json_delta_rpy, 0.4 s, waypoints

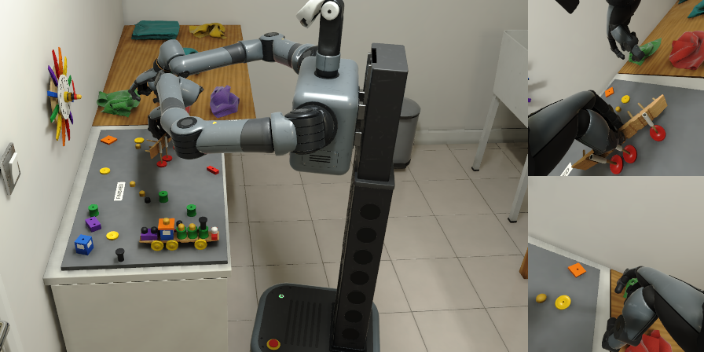R 681 -317 135, 0 -1 -100, 98 -19 0, 28, tips 17 16 108, 27 77 109, 6 44 75, -13 40 67. L 571 -158 104, 0 -8 -100, -96 27 -2, 0, tips 17 -37 123, 24 -55 124, 6 -54 124, -13 -52 120. Base. Camera 28 1480 1073, 10 -83 -55, -99 -14 3

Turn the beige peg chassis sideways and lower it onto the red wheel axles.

{"right": {"thumb": {"thumb_x": 0.1, "thumb_y": -0.3, "thumb_z": 0.0}, "index": {"index_x": -0.3, "index_y": 0.1, "index_z": -0.1}, "middle": {"middle_x": 0.0, "middle_y": 0.0, "middle_z": -0.7}, "ring": {"ring_x": 0.0, "ring_y": 0.0, "ring_z": 0.3}}, "left": {"position": {"x": -0.2, "y": -1.3, "z": -5.9}, "rotation": {"roll": 1.9, "pitch": -0.6, "yaw": 0.0}, "thumb": {"thumb_x": 2.0, "thumb_y": -22.1, "thumb_z": -9.1}, "index": {"index_x": -1.0, "index_y": 12.5, "index_z": -5.0}, "middle": {"middle_x": 0.0, "middle_y": 5.0, "middle_z": -2.0}, "ring": {"ring_x": 0.0, "ring_y": 4.1, "ring_z": -2.0}}}
